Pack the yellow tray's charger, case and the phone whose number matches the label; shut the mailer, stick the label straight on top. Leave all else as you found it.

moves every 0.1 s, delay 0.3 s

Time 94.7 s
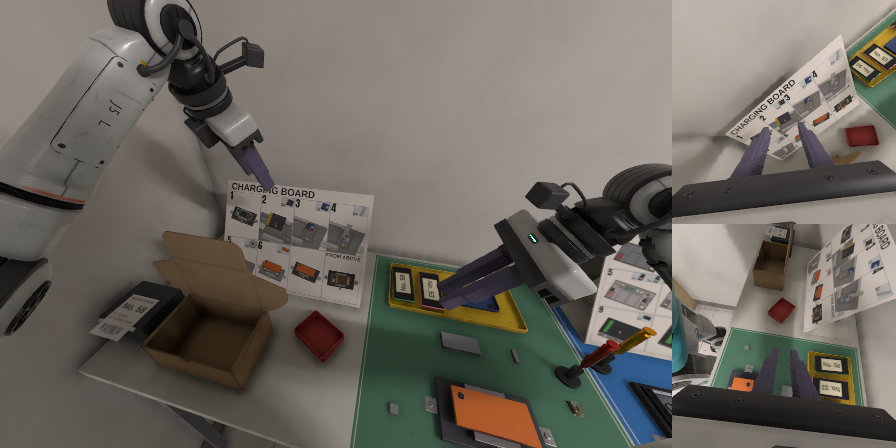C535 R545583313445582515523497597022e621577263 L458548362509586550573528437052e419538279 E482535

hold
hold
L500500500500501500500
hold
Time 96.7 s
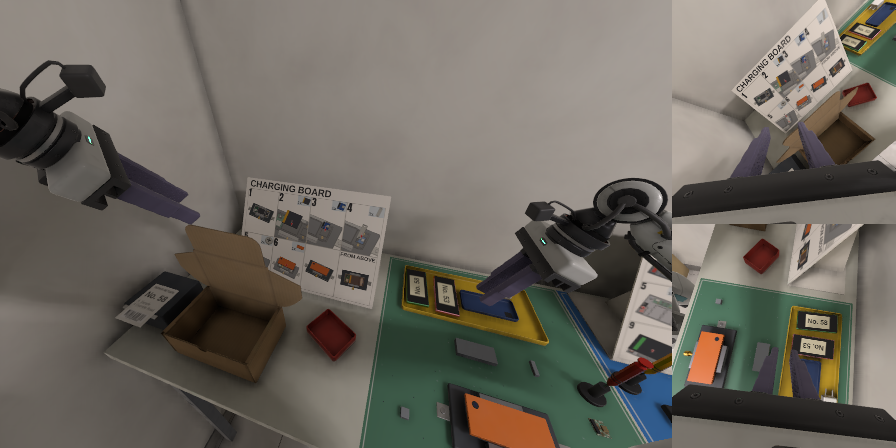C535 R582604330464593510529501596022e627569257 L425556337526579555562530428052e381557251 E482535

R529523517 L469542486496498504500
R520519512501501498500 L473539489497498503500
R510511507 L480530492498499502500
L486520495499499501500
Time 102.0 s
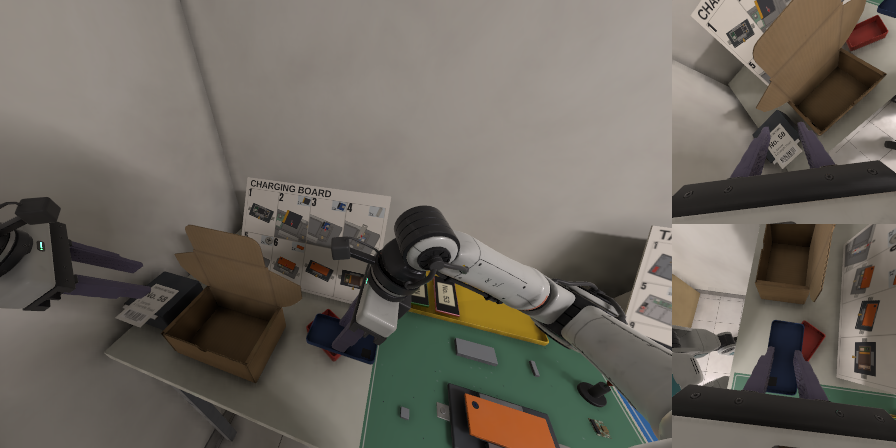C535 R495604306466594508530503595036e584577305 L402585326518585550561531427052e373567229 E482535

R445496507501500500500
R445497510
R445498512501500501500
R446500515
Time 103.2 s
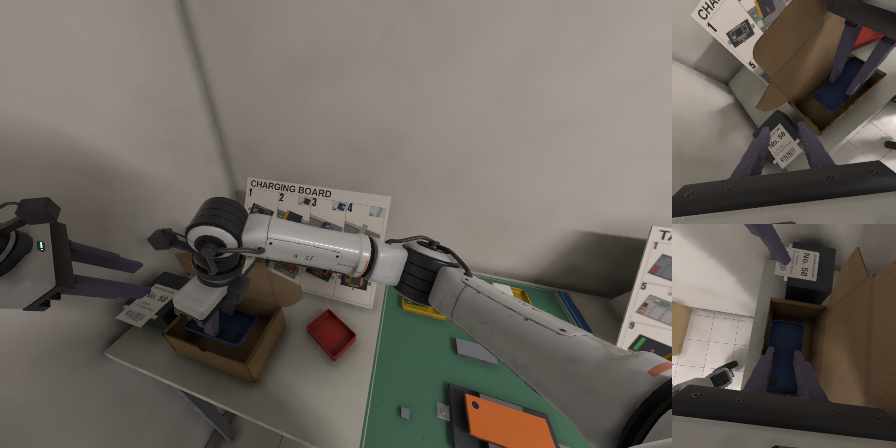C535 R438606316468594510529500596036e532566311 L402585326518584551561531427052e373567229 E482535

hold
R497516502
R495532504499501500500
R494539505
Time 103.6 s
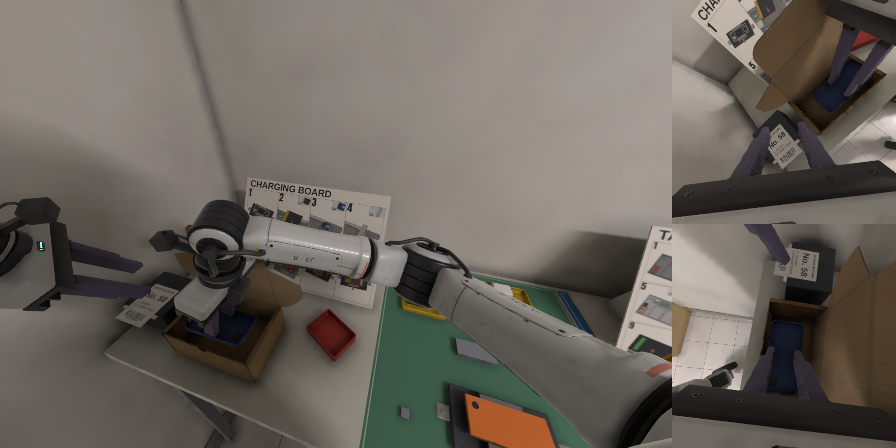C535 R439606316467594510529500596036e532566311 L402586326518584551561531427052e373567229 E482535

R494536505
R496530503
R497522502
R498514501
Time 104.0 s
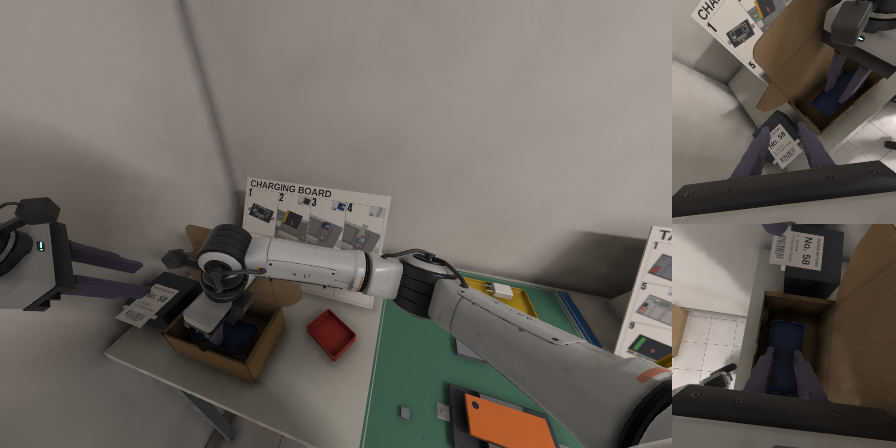C535 R436623318468594510530501595036e532572309 L402586326518584550561531427052e373567229 E482535

R500508501
R500506500
R500505500500501500490
R500503500
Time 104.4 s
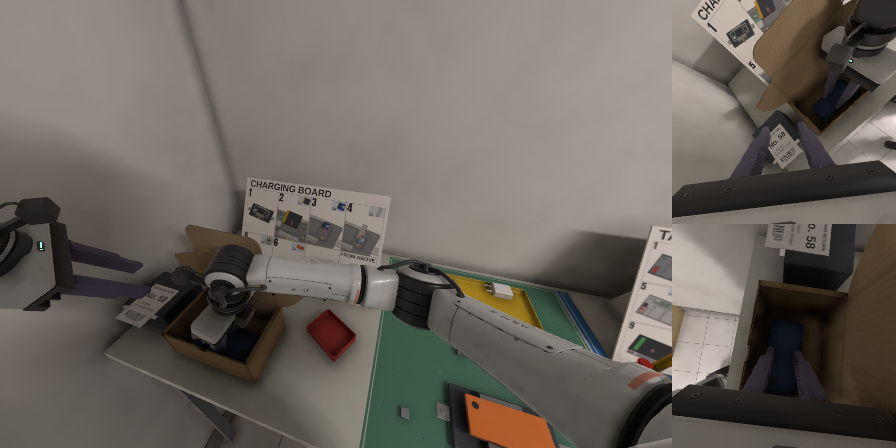C535 R435628319468594510530501595036e531575307 L402586326518584551561531427052e373567229 E482535

hold
hold
R500500500500500500496
hold
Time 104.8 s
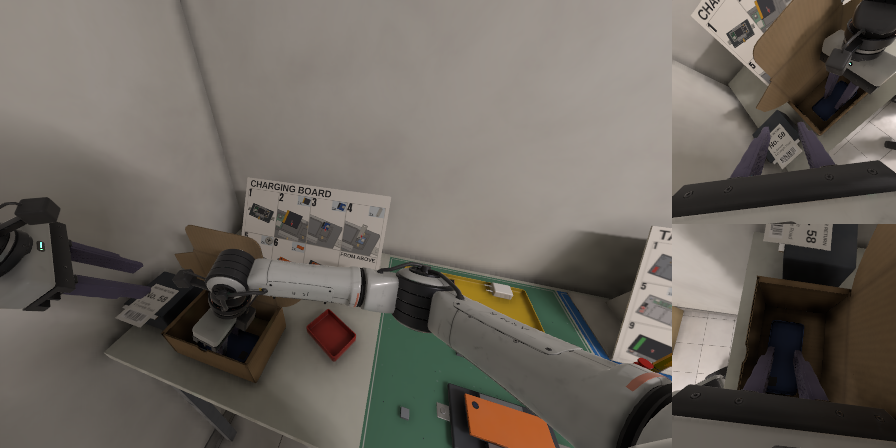C535 R435630319468594510531501595028e532575307 L402586326518584551561531427052e373567229 E482535

R500498500
R500491500
R501482499
R504472497500501500500
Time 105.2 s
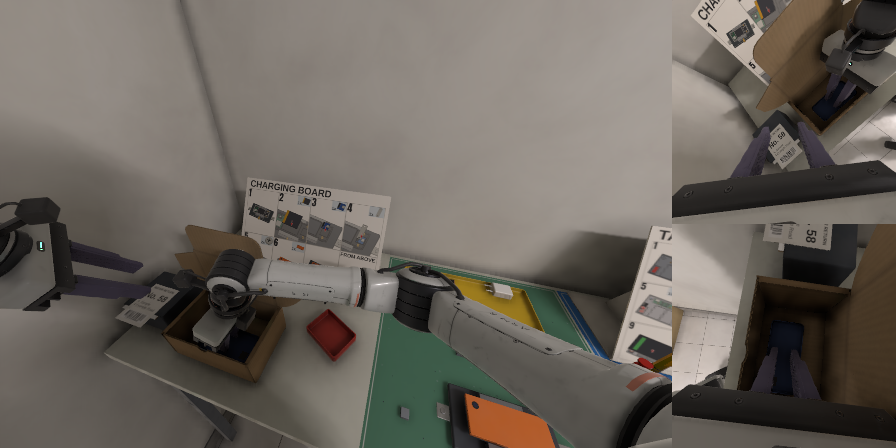C535 R435630319468594510531501595024e532575307 L402586326518584551561531427052e373567229 E482535

R508464494500503500500e502490506
R512458487500504500500e503490506
R515457478500506500500
R519464469500508501500
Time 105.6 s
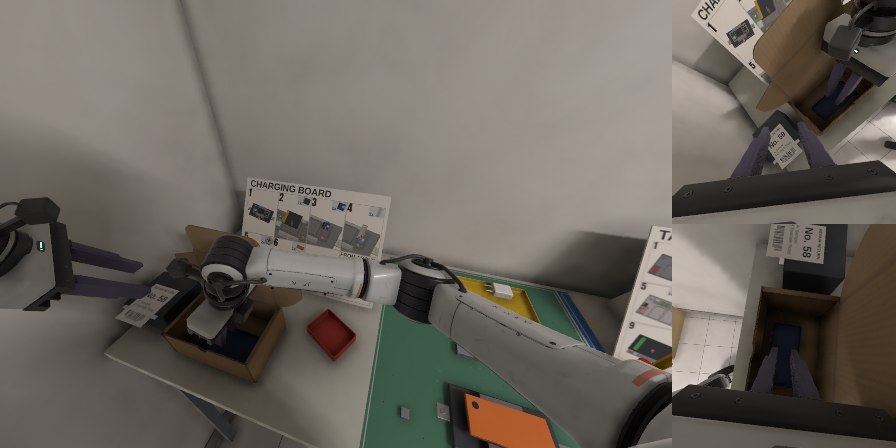C535 R437618317467594511533501594024e532571309 L402585326518584551561531427052e373567229 E482535

R524475462501510501500
R531490461501512501500e510502502
R536503464501513502500e519495507
R543511479500514502500e530494509
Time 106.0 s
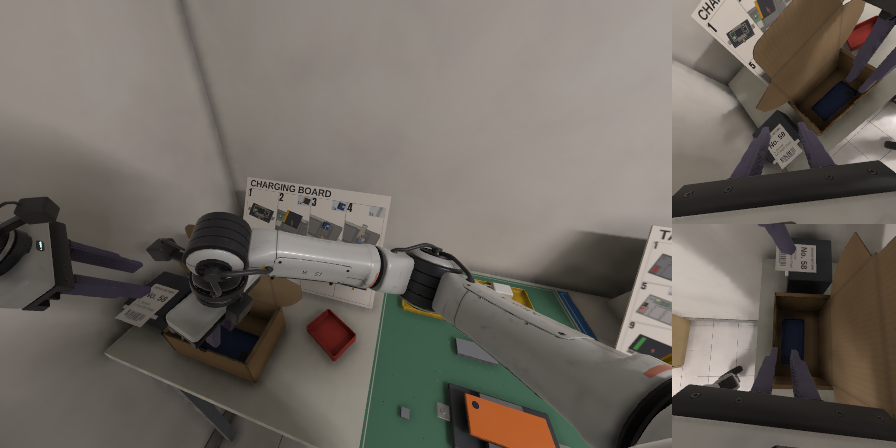C535 R447602303467593517546500589024e535569311 L402585326518584551561531427052e373567229 E482535

R548513496500514502500e541494510
R550512511500514502500e550494508
R550509522500513502510e556497503
R549507529499512501500
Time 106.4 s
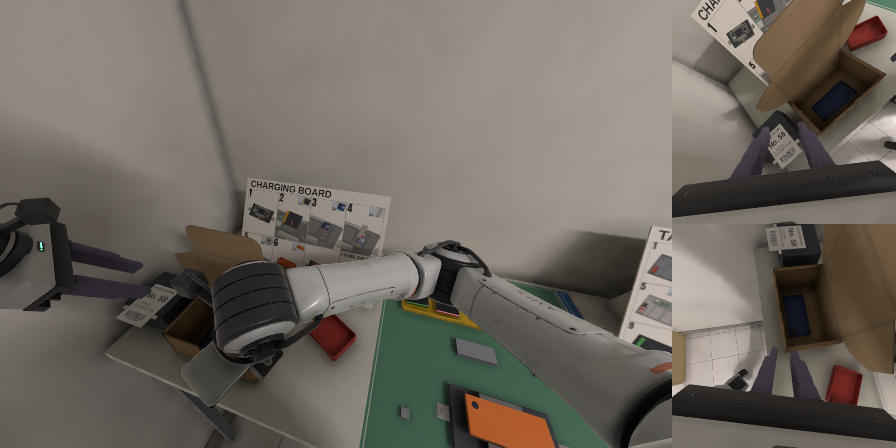C535 R463605296467591524561501579024e547567314 L402586326518584551561531427052e373567229 E482535

R547506532499511501500
R545504534500511502500
R545503535500512502500
R545503535499512501500
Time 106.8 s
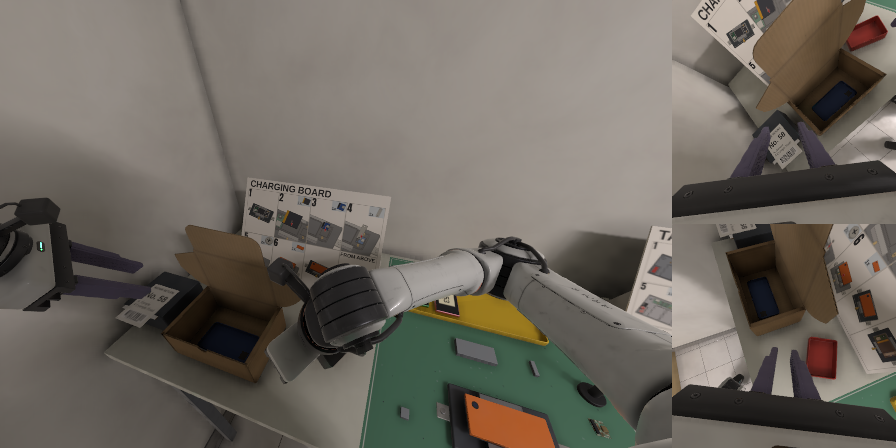C535 R484608307469590530574503567024e573566313 L402586326518584551561531427052e373567229 E482535

R545503535499512501500
R546502534499513502500
R548502532499514502500
R549503529498516501500e538482474
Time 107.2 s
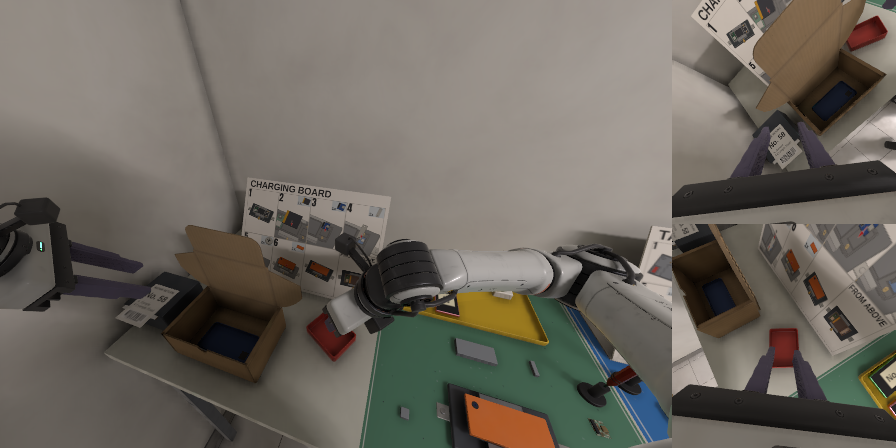C535 R504609322472590534585506553034e596563305 L402586326518584551561531427052e373567229 E482535

R550503527498518501500
R552503524497520501500
R553505522496521501500
R553507523496522501500
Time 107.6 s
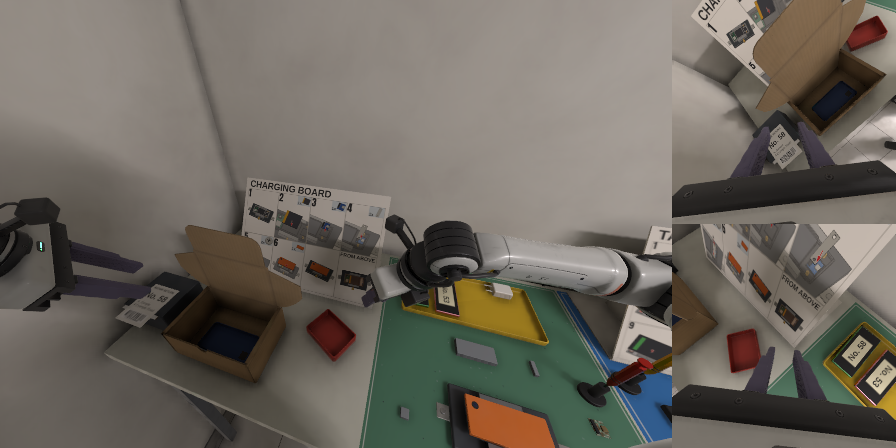C535 R525611335478590538595510531034e613556293 L402586326518584551561531427052e373567229 E482535

R551509525496523500500
R546512528496522500500
R539515529496520500500
R528517525497514499500
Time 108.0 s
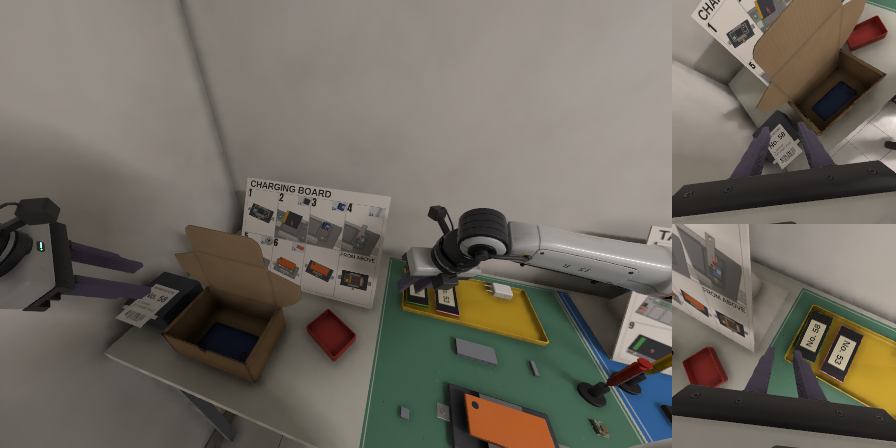C535 R548613345489592538599513498034e621551284 L402586326518584551561531427052e373567229 E482535

R516516518499508499500
R507512510
R502506505
R500502501500500500500
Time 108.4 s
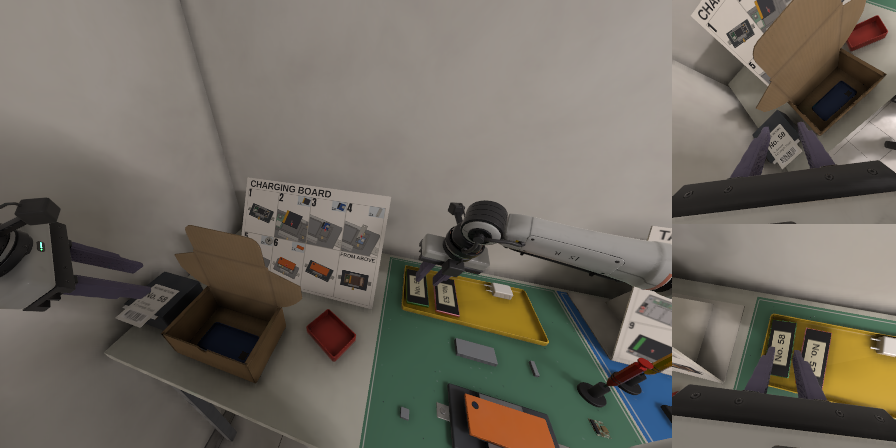C535 R561621356497594535596512475034e620552284 L402586326518584551561531427052e373567229 E482535

hold
hold
hold
R499507503
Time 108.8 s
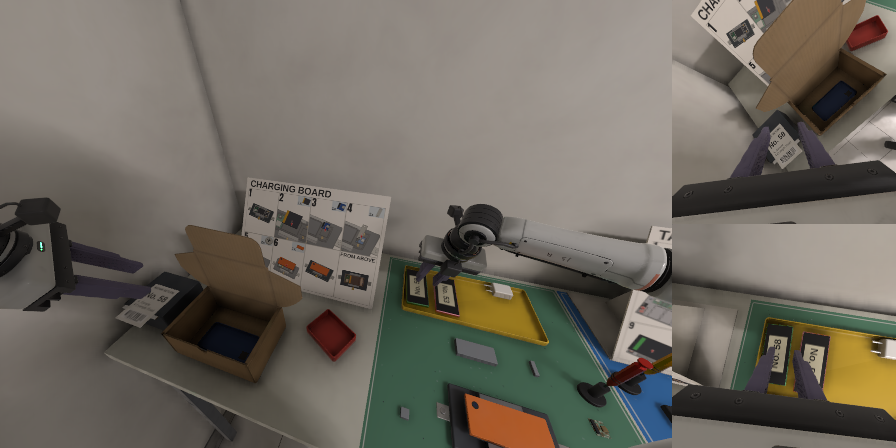C535 R561622357497594535596512475034e620553285 L402586326518584551561531427052e373567229 E482535

R498515505500500499500
R498515504
R499511503
R500508502
R500506502
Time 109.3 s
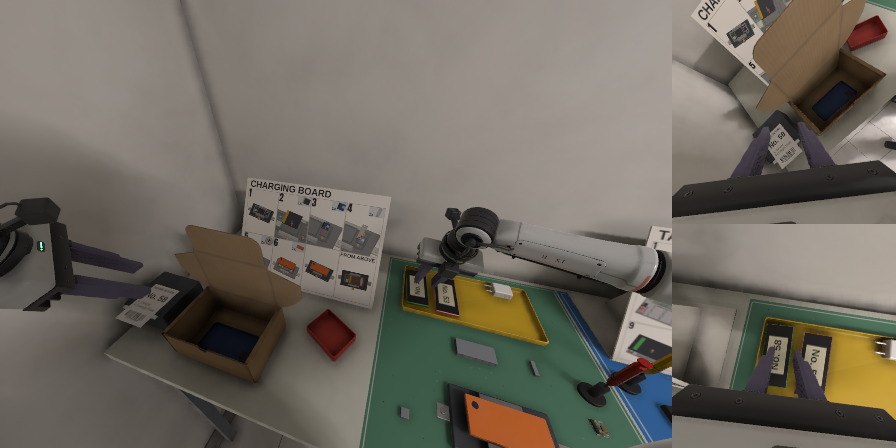C535 R561626358498594534596511475034e619555286 L402586326518584551561531427052e373567229 E482535

R503504501
R505502500
R508501498
R509502498
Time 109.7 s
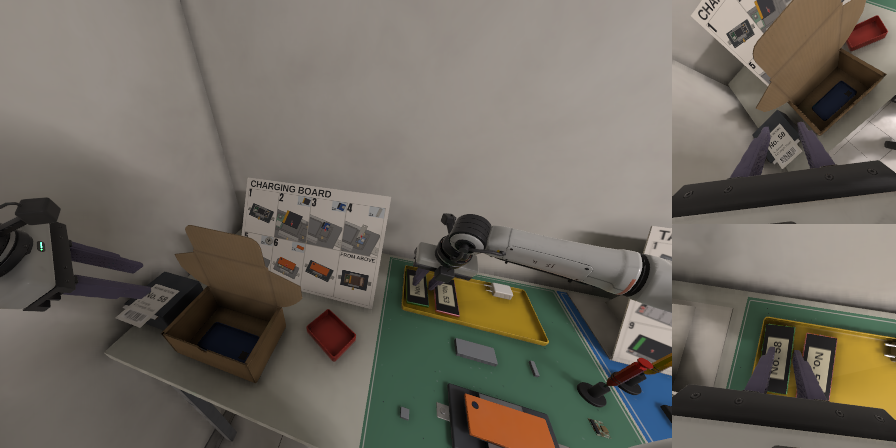C535 R561629359498594535596511475034e618556286 L402586326518584551561531427052e373567229 E482535

R508502498
R508502498
R507502498
R505502498500500499505
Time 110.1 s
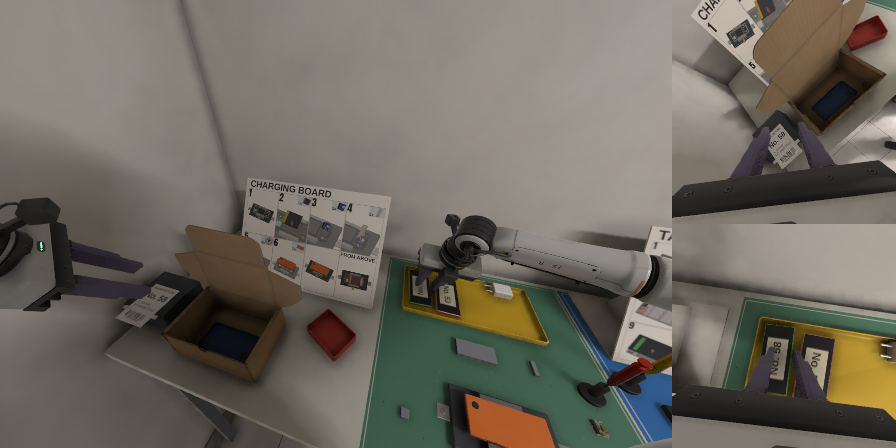C535 R564629359498594535596512475034e620555284 L402586326518584551561531427052e373567229 E482535

hold
hold
hold
R501501500
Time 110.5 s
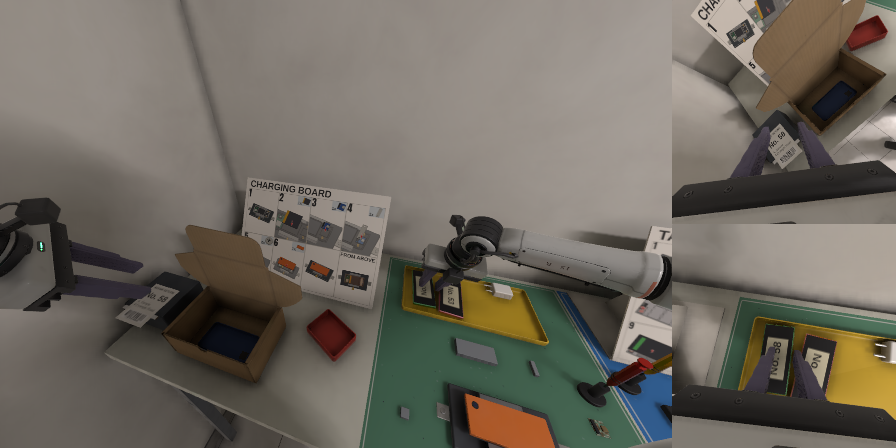C535 R566629358498593536596511475034e621554283 L402586326518584551561531427052e373567229 E482535

R500497499
R499491499499500499500
R494488497499500497500
R488489495499500494528
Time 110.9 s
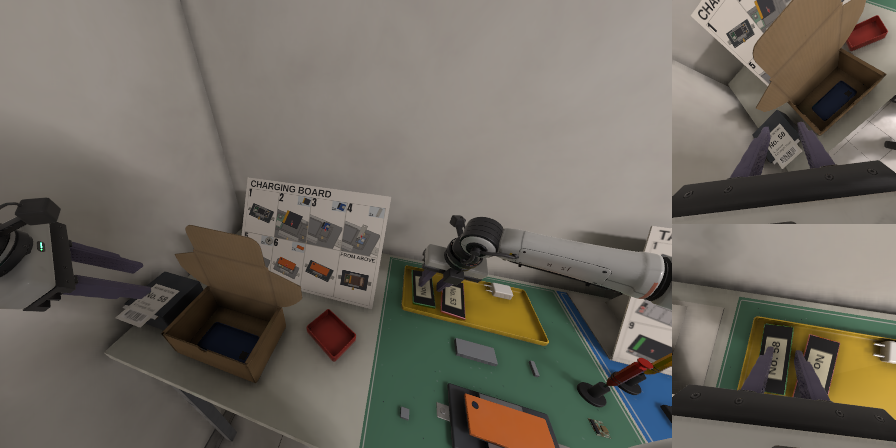C535 R566629358498594535596511475039e621554283 L402586326518584551561531427052e373567229 E482535

R486490494498500493500e487504517
R487491494498500493500
R492494496
R497498499
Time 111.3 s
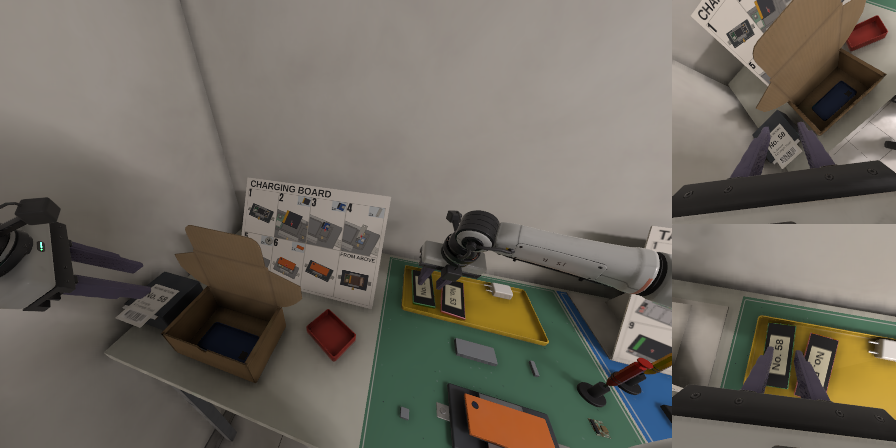C535 R563624356504594534597505475039e618555288 L402586326518584551561531427052e373567229 E482535

hold
hold
hold
hold
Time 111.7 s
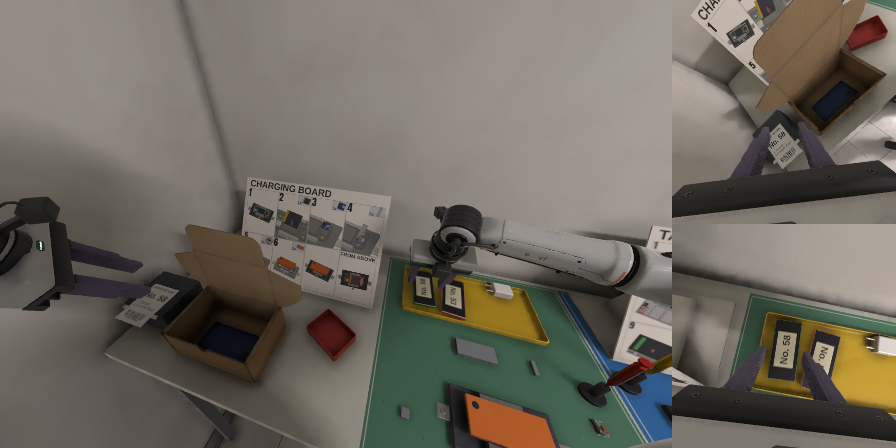C535 R560622355508594532597500475067e615555290 L402585326518584551561531427052e373567229 E482535

R502508502
R504515505
R503515506
R502512505
R501510503
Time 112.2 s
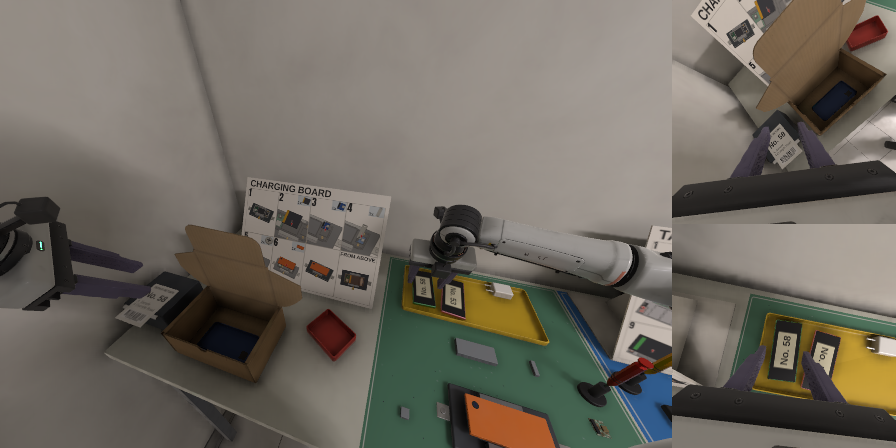C535 R560624356508594532597500475067e615556290 L402585326518584551561531427052e373567229 E482535

R501508502500500500460
R500505501500500500460
R499501501500500500460
R500500500500500500460
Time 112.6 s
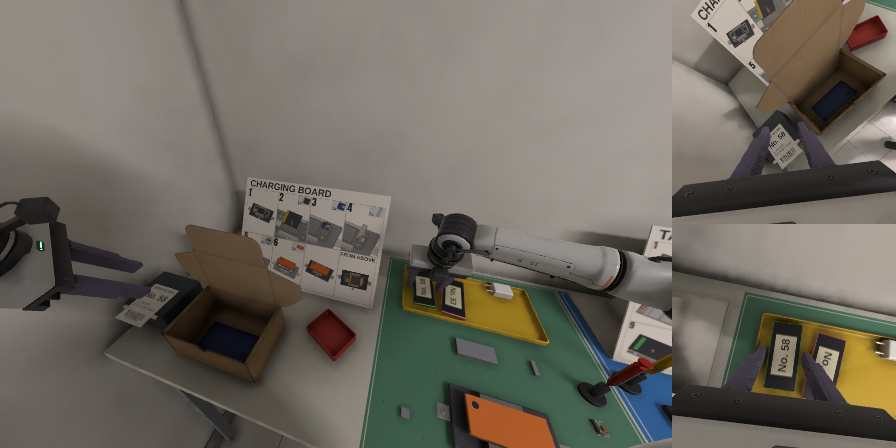C535 R561630358508594532597500475067e615558290 L402585326518584551561531427052e373567229 E482535

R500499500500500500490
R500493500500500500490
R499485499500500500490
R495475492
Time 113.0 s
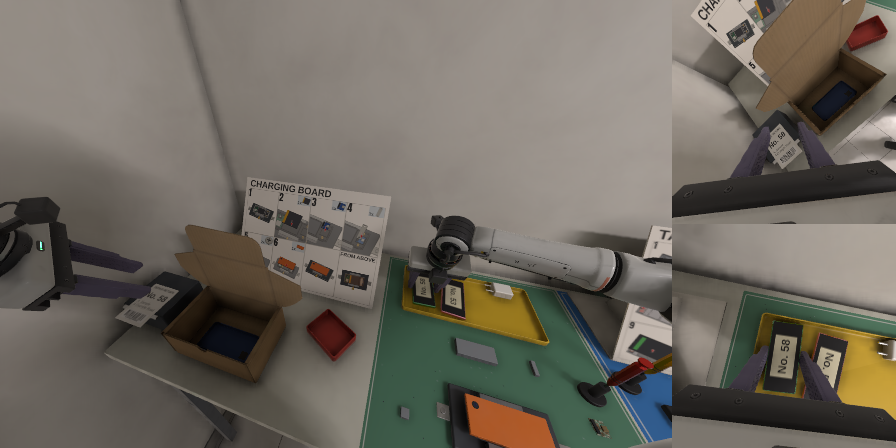C535 R561630358508594532597500475058e615558290 L402585326518584551561531427052e373567229 E482535

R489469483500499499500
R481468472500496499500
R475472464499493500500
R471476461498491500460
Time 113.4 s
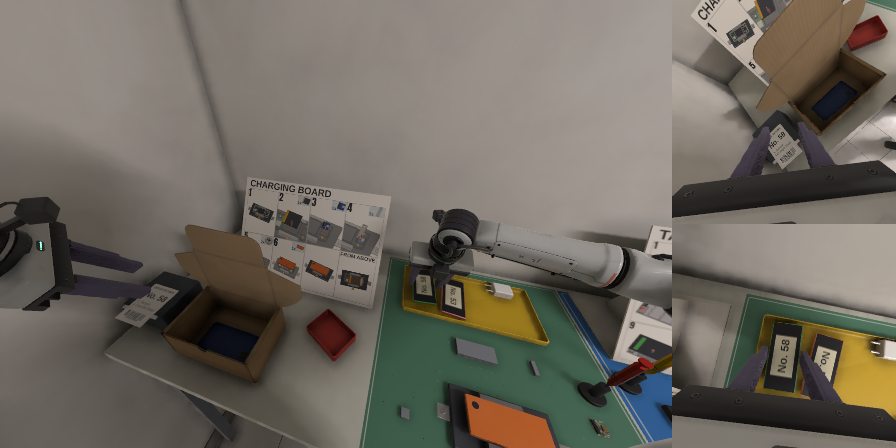C535 R559622355508594532597500475059e615555290 L402585326518584550561531427052e373567229 E482535

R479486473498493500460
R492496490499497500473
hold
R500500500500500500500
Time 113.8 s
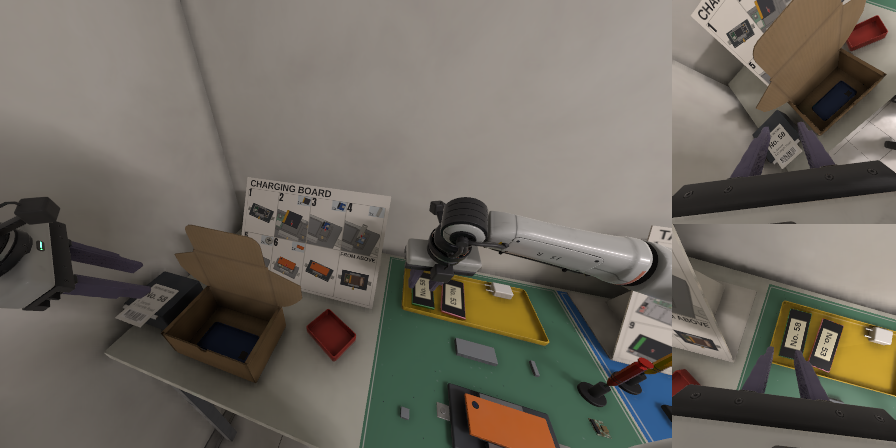C535 R548610340505594533599499486007e615554292 L402585326518584551561531427052e373567230 E482535

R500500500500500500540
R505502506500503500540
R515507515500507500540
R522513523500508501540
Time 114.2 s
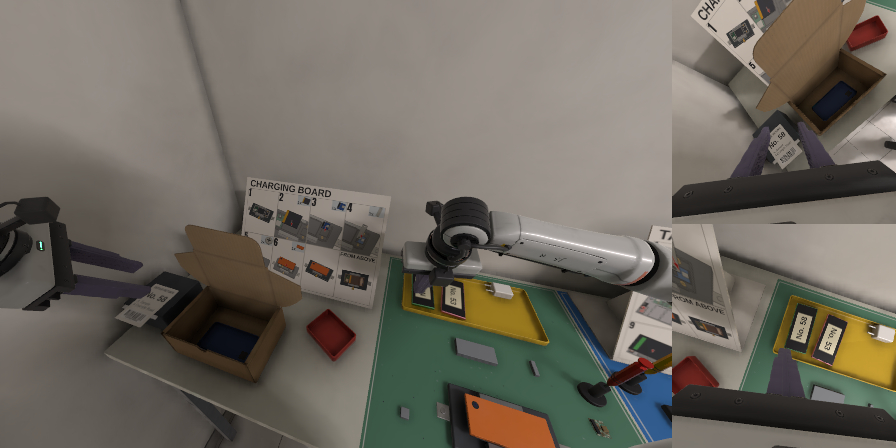C535 R548610340505594533599499487000e615554292 L402585326518584551561531427052e373567229 E482535

R524518528500509501540
R520519525501507500532
R512517517501503500500
R506511509
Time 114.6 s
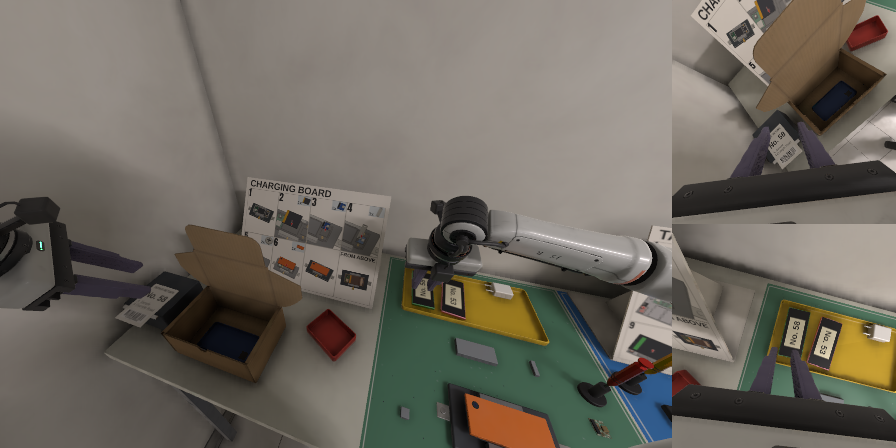C535 R555614347507595532597500477047e616554290 L402585326518584551561531427052e373567229 E482535

hold
hold
R500500500
hold
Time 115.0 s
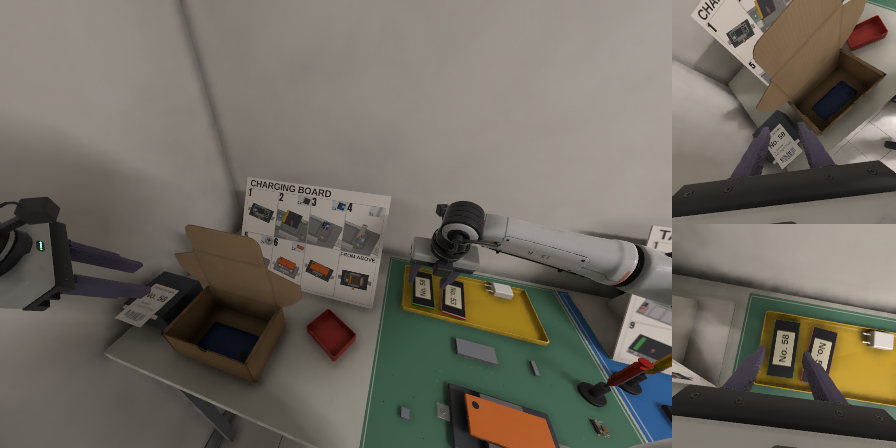C535 R560620354509594532596500473068e616555290 L402585326518584551561531427052e373567229 E482535

R500502500
R501507502500501500500
R501512504
R501514505
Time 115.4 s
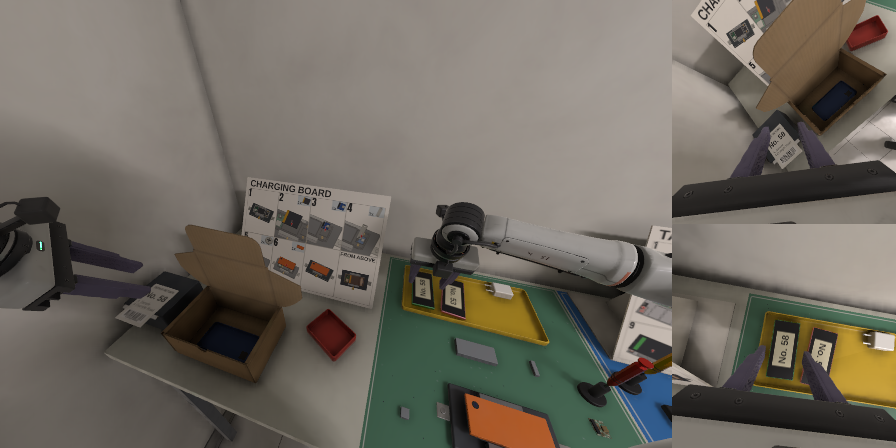C535 R560621354509594532596500473068e616555290 L402585326518584551561531427052e373567229 E482535

R501513504
R501511503
R501509503
R501509503
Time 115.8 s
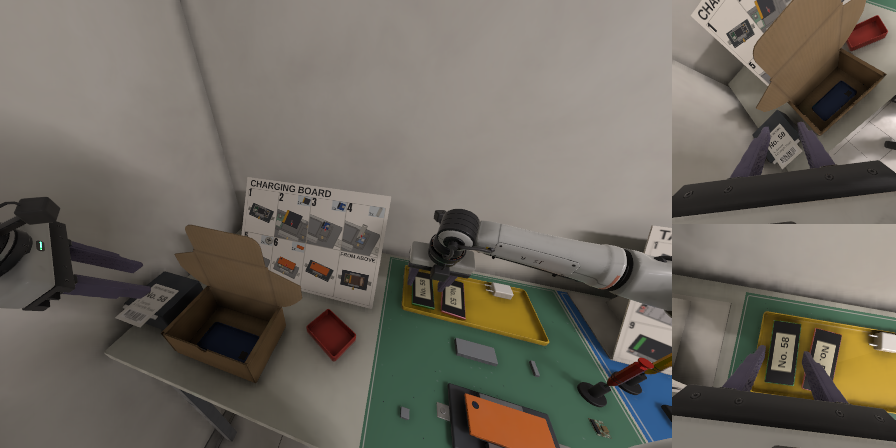C535 R560626355509594532596500472068e615557290 L402585326518584551561531427052e373567229 E482535

R500508502500500499460
R500504501500501499460
R500501501500501500460
hold
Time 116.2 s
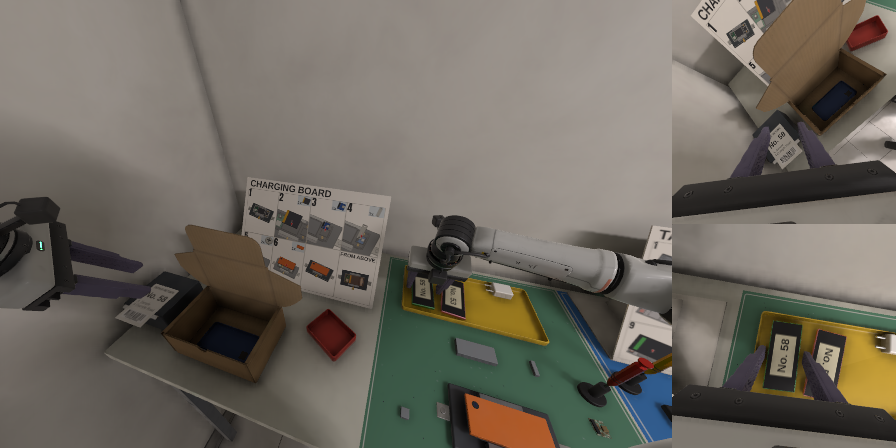C535 R561630357510594532596500472068e614559290 L402585326518584551561531427052e373567229 E482535

hold
hold
hold
R500500500500500500490
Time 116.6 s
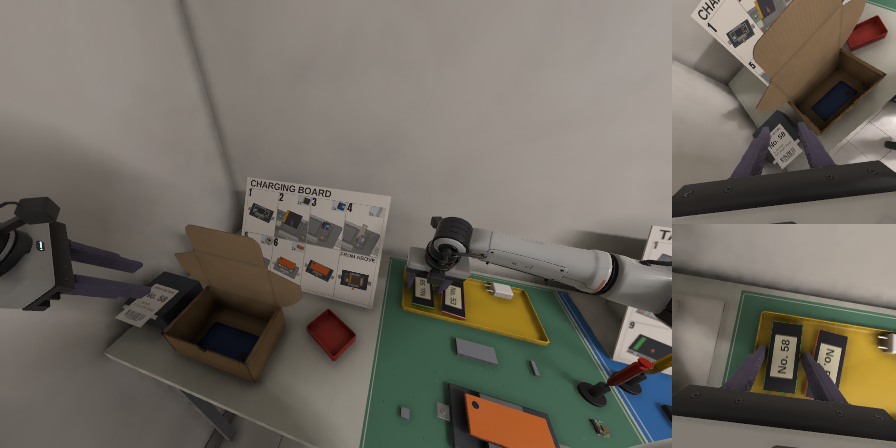C535 R561630357510594532596500471068e614559291 L402585326518584551561531427052e373567229 E482535

R500498500500500500490
R500492500500500500490
R499484498500499500500
R495474491
R489467483500497500500
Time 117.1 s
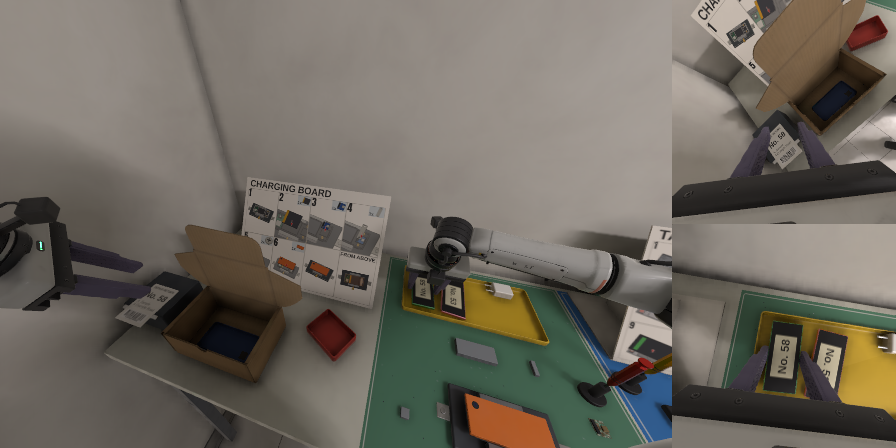C535 R561629357510594532596500471058e614559291 L402585326518584550561531427052e373567229 E482535

R480467473499493500500
R474471464499490500500
R469475460499489499500
R466480459498488499500e492499511
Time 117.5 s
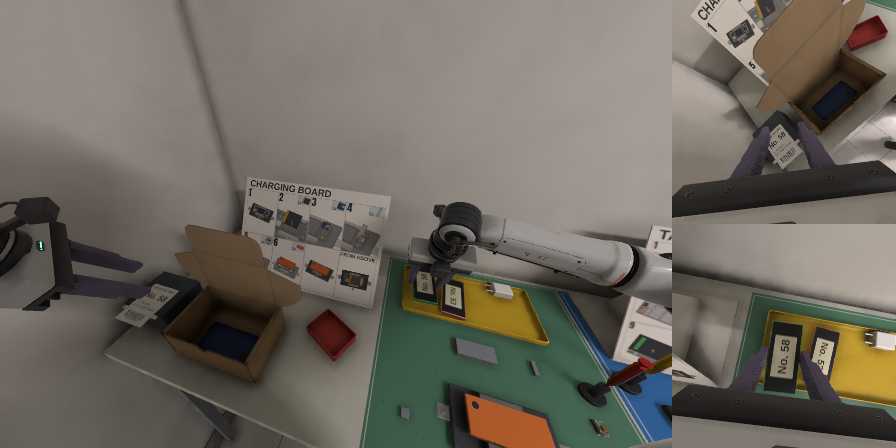C535 R556617350508594532597500477058e615555290 L402585326518584551561531427052e373567229 E482535

R461485461498485500500e485501516
R457490463498483500500e480505520
R453494466498480500500
R451497469498478500500
